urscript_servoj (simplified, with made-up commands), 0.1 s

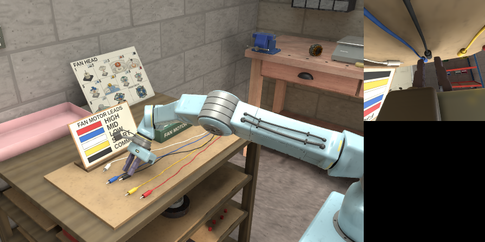R joints -22 74 -41 57 60 89 39, 753 189 841, 9 64 -76, -99 13 -1, 19. Torso joints 519. Base. Camera 18 790 1484, 57 -69 -45, -77 -64 0
servoj([-0.3767, 1.2941, -0.7076, 0.9893, 1.0531, 1.5453, 0.6808])
rq_move(189)
set_torso([0.519])
set_base([0.000, 0.000, 0.0000])

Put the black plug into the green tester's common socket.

servoj([-0.3882, 1.3091, -0.7341, 0.9844, 1.0773, 1.5560, 0.6762])
set_base([0.000, 0.000, 0.0001])
